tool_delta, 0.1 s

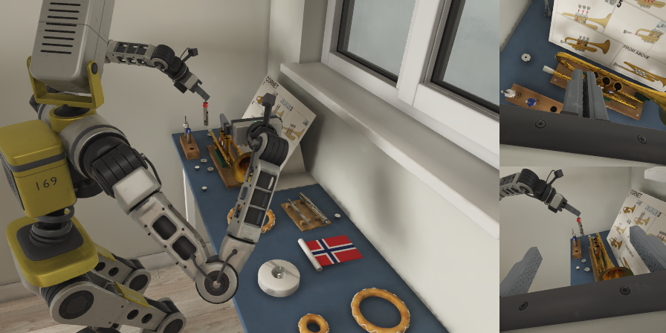R 0 415 934, -26 7 96, 97 -2 26, 110. L -145 513 1322, 58 74 35, 52 0 -86, 4. Base. Camera 763, 1 52 86, 100 -2 0

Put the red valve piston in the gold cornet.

R500500500 L518521518477501526497 B500500500
